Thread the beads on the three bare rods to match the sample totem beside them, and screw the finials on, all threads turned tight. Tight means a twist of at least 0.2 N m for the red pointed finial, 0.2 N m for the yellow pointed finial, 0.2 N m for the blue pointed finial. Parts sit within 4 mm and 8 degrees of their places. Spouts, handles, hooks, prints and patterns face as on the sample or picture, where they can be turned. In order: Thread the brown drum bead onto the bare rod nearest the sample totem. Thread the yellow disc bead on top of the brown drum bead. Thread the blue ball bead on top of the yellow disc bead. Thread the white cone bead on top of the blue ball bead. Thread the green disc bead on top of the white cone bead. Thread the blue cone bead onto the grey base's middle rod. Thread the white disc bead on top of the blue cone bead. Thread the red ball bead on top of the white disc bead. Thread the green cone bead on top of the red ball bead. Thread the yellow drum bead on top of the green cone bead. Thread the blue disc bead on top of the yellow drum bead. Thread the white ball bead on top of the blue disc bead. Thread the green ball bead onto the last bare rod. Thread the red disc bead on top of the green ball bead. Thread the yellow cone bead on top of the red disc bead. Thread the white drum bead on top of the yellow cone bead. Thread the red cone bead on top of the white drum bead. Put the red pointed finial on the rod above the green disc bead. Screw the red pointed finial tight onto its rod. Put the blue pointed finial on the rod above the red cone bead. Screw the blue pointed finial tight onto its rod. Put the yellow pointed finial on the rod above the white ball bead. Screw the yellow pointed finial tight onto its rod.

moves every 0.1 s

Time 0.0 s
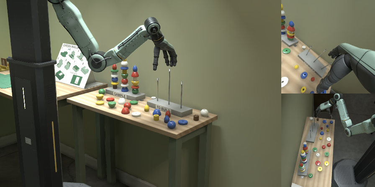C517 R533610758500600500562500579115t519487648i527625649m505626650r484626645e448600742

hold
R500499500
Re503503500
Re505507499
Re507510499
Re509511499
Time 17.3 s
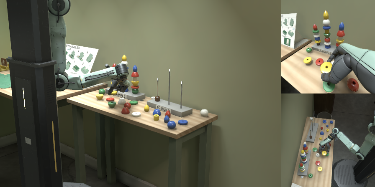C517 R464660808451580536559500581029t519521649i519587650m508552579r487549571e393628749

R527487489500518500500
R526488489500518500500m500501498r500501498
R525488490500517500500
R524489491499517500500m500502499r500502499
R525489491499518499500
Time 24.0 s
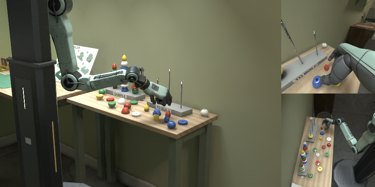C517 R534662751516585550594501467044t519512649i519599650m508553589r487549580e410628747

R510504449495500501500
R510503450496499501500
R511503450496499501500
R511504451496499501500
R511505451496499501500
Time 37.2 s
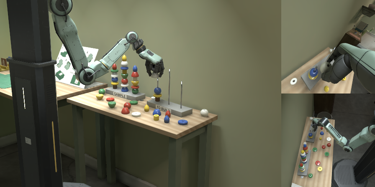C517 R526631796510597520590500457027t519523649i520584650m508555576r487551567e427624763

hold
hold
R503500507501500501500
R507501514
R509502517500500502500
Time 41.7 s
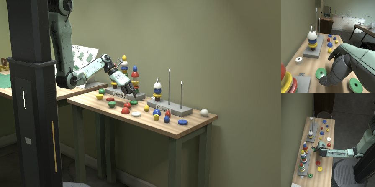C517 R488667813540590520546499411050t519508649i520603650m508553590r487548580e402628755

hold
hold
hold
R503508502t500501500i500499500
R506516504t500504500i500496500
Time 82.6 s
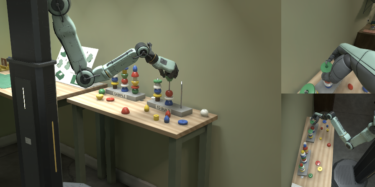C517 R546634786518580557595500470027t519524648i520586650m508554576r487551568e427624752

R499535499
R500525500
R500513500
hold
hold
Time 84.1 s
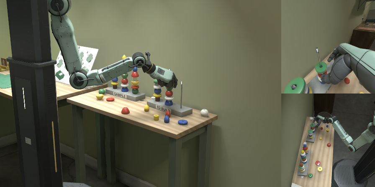C517 R544644778523580556593500463038t519517649i519595650m508553580r487550571e419626751

R484505470498509502500m500500507r500499507
R481512469497514503500m500499506r500499505
R481516471496516503500m500499505r500499504
R482516474496517503500
R483517476496517503500
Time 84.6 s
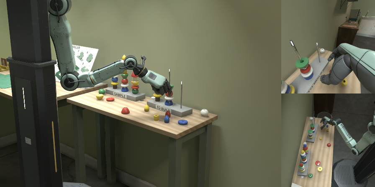C517 R534650762531583545581502441041t519515649i519597650m508552589r487548579e407628750

R484517477496517503500m500500501
R484517478496518503500
R483518478496518504500
R482522477496517504500
R483523476496516503500
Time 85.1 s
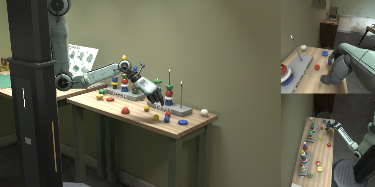C517 R525660748538588528557501418041t519515649i519597650m508552590r487548579e399629750

R485522480497512502500
R489519485498508502500
R494511492
hold
R500501500
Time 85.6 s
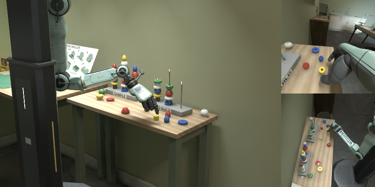C517 R520668741539590520546500411041t519515649i519597650m508552590r487548579e395628750

hold
R501501500t500502500i500498500
R503506501t500505500i500495500
R505513502
R507518504t500505500i500495500
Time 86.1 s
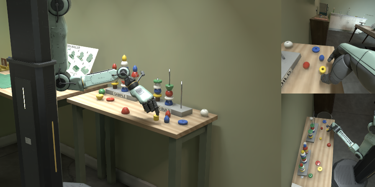C517 R521671741539590520546500411035t519518649i519593650m508552590r487548579e396628750

R508519504t500504500i500494500
R506516503t500504500i500494500
R504511502t500504500i500494500
R502506501t500504500i500494500
R501503501t500504500i500494500
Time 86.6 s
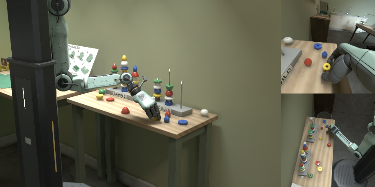C517 R524678743539590520546500411025t519524649i520585650m508552590r487548579e399629750

Rt501504500i501494500
Rt501504500i501494500
Rt500504500i501494500
Rt500504500i500494500
Rt500505500i501494500
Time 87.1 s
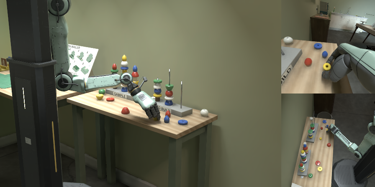C517 R524679743539590520546500411016t519529649i521577651m508552590r487548579e399629750

Rt500504499i500495498
Rt501510497i502490496m500500497r500500497
Rt502517495i503484494m500499496r500500496
R500498500t502518496i503483495
R501488501500499500500m500500496r500500497
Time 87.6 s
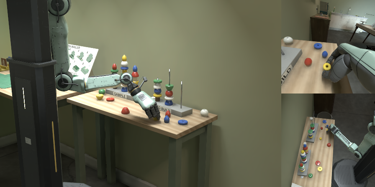C517 R524679743539590520546500411013t519531648i522574650m508552586r487548576e399629750

R502476503500497500500t502517496m500500496r500500497
R504464508500494500500m500500496r500500497
R507456513500491500500t503517496m500500496r500501497
R510453517500488500500m500500496r500501497
R512455520500486500500
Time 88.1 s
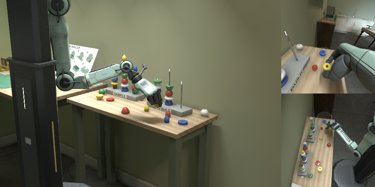C517 R527659749536590525557500418013t519531648i522575650m508552580r487549571e402628750

R513456523500485500500m500501497r500501497
R514456524501485500500
R514458525501485500500
R515458526500485500500m500501498r500502499
R515459527500485500500
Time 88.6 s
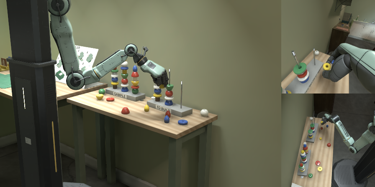C517 R535635762528590534578499437013t519531648i522575650m508553577r487551568e417627752

R515460528501486500500
R516460528501487500500
R515462528500489500500
R512469524500493500500
R509478518501496500500
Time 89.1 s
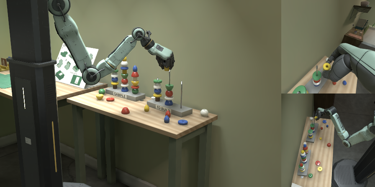C517 R542615778520590539590500456013t519531648i522575650m508554575r487552568e437621755

R504489510
R501497503t504517496
R500500499500500500500
hold
R501500500
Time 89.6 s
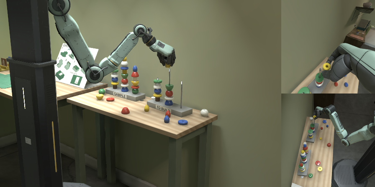C517 R543612780519590540590500457014t520531648i522575650m508554575r487552568e440620756

R503500505
R505500510500500501500
R506501512
R506503512
R504505508
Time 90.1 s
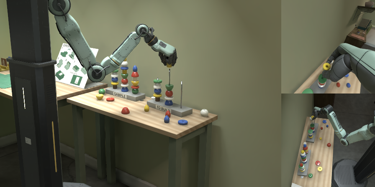C517 R546613785518590540590501457014t520531648i522575650m508554575r487552568e442618759

R502505504499500500500
R500506501
R500506500
R500507500
R500509500
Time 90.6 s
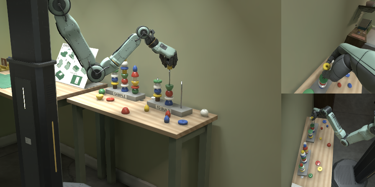C517 R547616786518590539590501457014t520531648i522575650m508554575r487552568e441619759

R500516500
R500525500
R500535500
R500542500
R500538500
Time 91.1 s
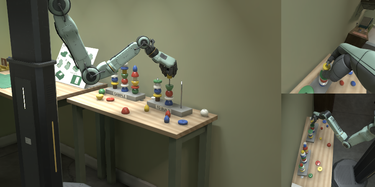C517 R547632786517590539591501458014t520531648i522574650m508554575r487552568e433622757

R499528500
R499515500
hold
hold
hold
hold
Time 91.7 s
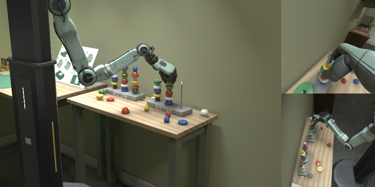C517 R547640786518590539590501457014t520531648i522574650m508554575r487552568e430624756

R500500500500499501500t502513497i501488496
R500500500500498501500t501504499i500496499
R501499500500498500500t500499500i500501500
R500499500500498500500
R500500500500497500500t500499500
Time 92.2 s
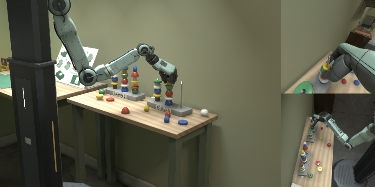C517 R547640786516591540592501461017t520529649i521576650m508554575r487552568e430623756

R500499498i500501500
R496497490500499500500t500497500i500503500
R492495481t500494500i499509500m500499504r500498503
R492497470501499500500t500491500i499512500m500499507r500499506
R495501461t500490500i499512500m500501508r500499506
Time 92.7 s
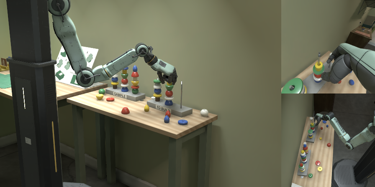C517 R544639776515590541593501463029t520522649i520587650m508553581r487551572e428624753

R501508456500499500500t500490500i499511500m500500507r500499507
R506515455t499489500i499511499m500500506r500498505
R509519456500498499500t500489500i500511500m500499505r500498505
R511520457500498499500i500508500
R513521457500499500500t500497500
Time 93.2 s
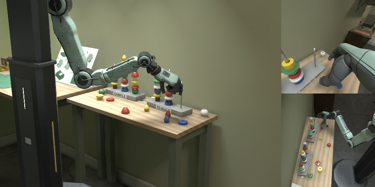C517 R548648751514590542594501466051t520507649i520603650m508552589r487548579e428624746

R514523458500499500500t500501500m500500501
R514524459499498499500
R514525461
R515525462500499499500
R515525464
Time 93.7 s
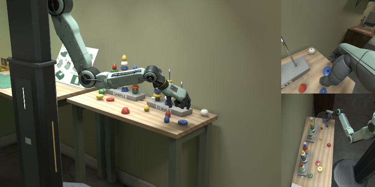C517 R556662729513590543595501469050t520508649i520603650m508552590r487548580e436621738

R511523472
R508518482
R504509492
R501503498499500500500
hold
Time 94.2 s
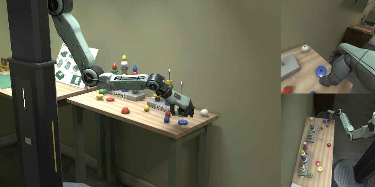C517 R559668722513590542595500469050t520508649i520603650m508552590r487548580e441618734

hold
R501507504t500502500i500499500
R502516507t500505500i500496500
R502521509t500505500
R503521510t500505500i500496500
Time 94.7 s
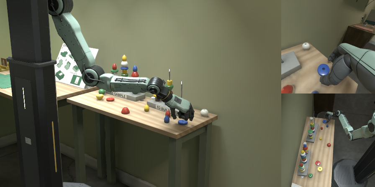C517 R560675725513590542595500469044t520513649i520600650m508552590r487548580e441618735

R502517508t500505500i500496500
R501512505t500504500i500496500
R501507503t500504500i500495500
R501503502t500504500i500495500
R500501501t500504500i500495500
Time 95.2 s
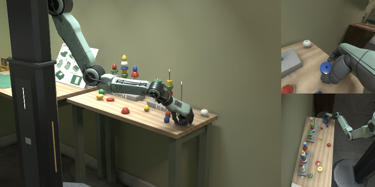C517 R561680727513590542595500469035t520518649i520593650m508552590r487548580e442618735

Rt500504500i500495500
Rt500504500i500495500
Rt500504500i500494500
Rt499500500i500498500
Rt500507499i501493499m500500499r500500499
R499500501t500514498i501486497m500499496r500500496
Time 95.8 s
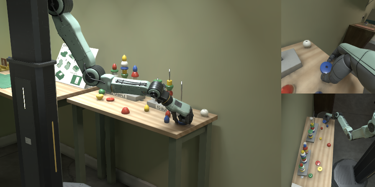C517 R561680727513590542595500469031t520520649i520589650m508552589r487548579e442618735

R499491502t501519497i502482496
R498479504m500500496r500500496
R496466510t501520496i503482496m500500496r500500497
R492459516m500500496r500500497
R489458521m500500496r500500497
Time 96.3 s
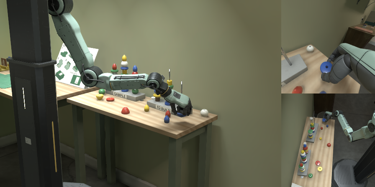C517 R558667732514590542595500469028t520522649i520587650m508552583r487548573e438620738

R488459525t501518497m500500496r500501497
R488461527
R488461528m500500497r500501497
R487462529
R487463531m500501498r500501498
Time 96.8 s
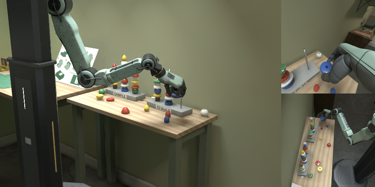C517 R552645746514590541595500469028t520522649i520587650m508552578r487549569e433622743

R487464532
R487465532m500502499r499502499
R488465533
R489465534
R491465534
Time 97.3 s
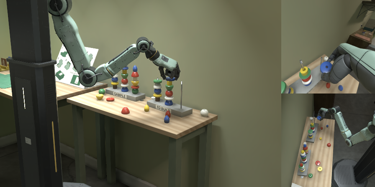C517 R545626764514590542595500469029t520522649i520587650m508554576r486552568e434622749

R494467533
R497472527
R499480519
R501489510
hold
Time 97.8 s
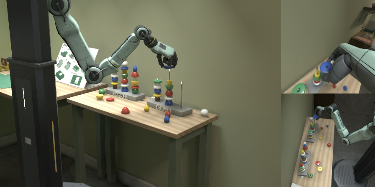C517 R543613777514590542595500469029t520522649i520587650m508554576r486552568e440620753

hold
hold
R502500508
R505500516
R506501520
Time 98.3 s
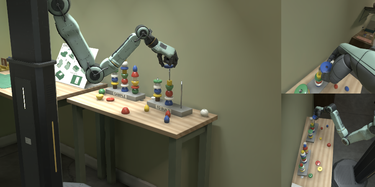C517 R544613780513590542595500469029t520522649i520587650m508554576r486552568e441619754

R505502519
R503504513
R502505507
R501505503
R500506500
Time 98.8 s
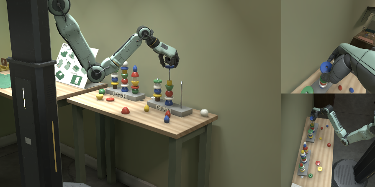C517 R546616786513590542595500469029t520522649i520587650m508554576r486552568e442619757

R499507499
R500508500
R500512500
R500517500
R500524500
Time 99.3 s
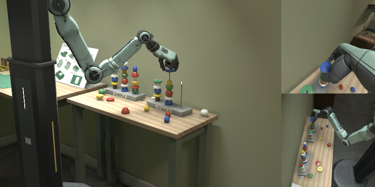C517 R546622786513590542595500469029t520522649i520587650m508554576r486552568e438620756

R499529500
R499525500500500499500
R500518500
R500509500t502519496i502482496
hold
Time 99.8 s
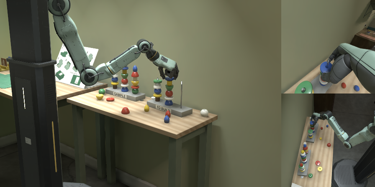C517 R546634786514590542595500469029t520522649i520587650m508554576r486552568e432623755

hold
hold
R500500500500501500500t501510499i501491499
R500500500500502500500t499500500i501500500
R500500500500503500500t500499500i500501500
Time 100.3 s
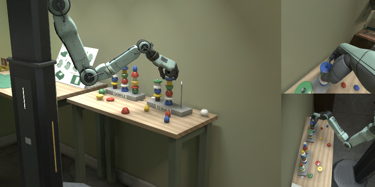C517 R546634786514590542595500468031t521521649i520588650m508554576r486552568e432623755

R499500500500503500500
R499500500500502500500t500499500i500501500
R499499499500502500500
R497497491t500495500i500505500m500500501r500500501
R494494481t500493500i500508500m500499506r500498505
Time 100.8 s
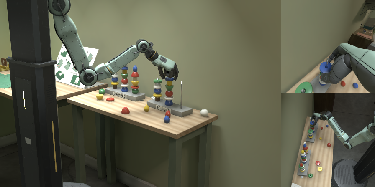C517 R546633785516590541593500464035t520519649i520591650m508554576r486552568e431623755

R493493473i500508500m500498509r501497508
R495495469500501500500t499497500i500505500m500498509r501497508
R505504467500503501500m500500507r500499506
R516514466500504501500r500500504
R524521469500506500500
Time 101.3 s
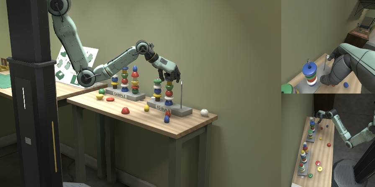C517 R547634768517590541592500461044t519513649i520599650m508553588r486548578e431623751

R528526472500507500500m500500501
R531527476499508500500r500500501
R533528480499508499500
R535529483499509499500
R536530485499509499500
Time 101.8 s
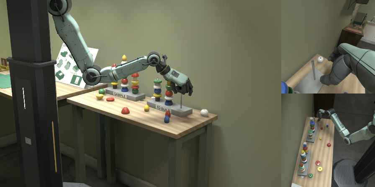C517 R564649755522590538586501448044t519513649i520599650m508553589r487548580e440620748

R537529489500508499500
R537528493500508499500
R535525498499507499500
R533522503499506499500
R529517506499505499500
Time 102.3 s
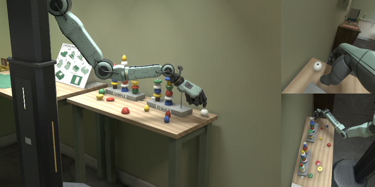C517 R584664751527590535578501438044t519513649i520599650m508553589r487548580e456611749

R524512510
R516507510500502499500
R507502506
hold
R500499501499500500500
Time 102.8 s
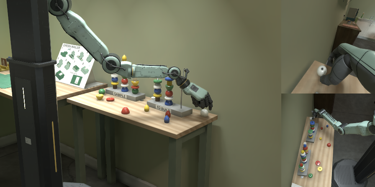C517 R592668754529590534576500435044t519513649i520599650m508553589r487548580e464605750

hold
R500500500
R501504501t500504500i500497500
R502509503t500505500i500495500
R504514506t500505500
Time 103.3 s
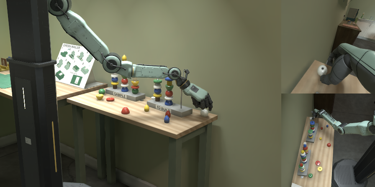C517 R592670755528590533576500435040t519516649i520596650m508553589r487548580e466604751

R506518507t500504500i500495500
R505518506t500504500i500495500
R504512505t500504500i500495500
R502507503t500504500i500495500
R501504501t500504500i500495500
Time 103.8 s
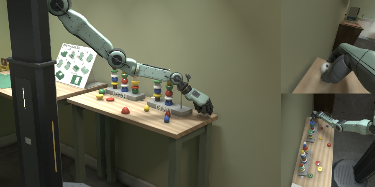C517 R595677757528590533576500435030t519522649i520589650m508553589r487548580e472598752

R500502500t500504500i500495500
Rt500504500i500495500
Rt500502499i500497499
Rt501509498i501490498m500500498r500500498
Rt501516497i502484496m500500496r500500496
R498494499t501518497i502483496
